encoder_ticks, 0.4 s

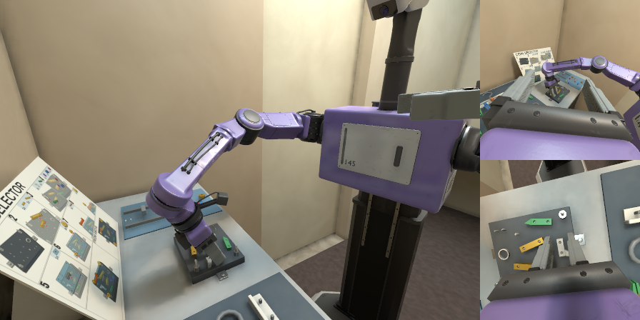R joints 100 14 49 47 -3 -114 70, 571 -172 33, -43 8 -90, 20 98 0, 30. L joints 149 84 56 126 -11 -37 141, 446 145 401, 39 -92 -9, -92 -39 -3, 94. Torso joints 714. Base. Camera 822 230 429, -61 -73 -31, -76 65 -2
3190,2206,2610,2579,2016,747,2848,30,3744,3003,2681,3480,1917,1623,3647,94,714,0,0,2048

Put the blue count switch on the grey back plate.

3225,2215,2611,2599,2036,711,2857,30,3745,3004,2681,3481,1916,1622,3648,94,714,0,0,2048
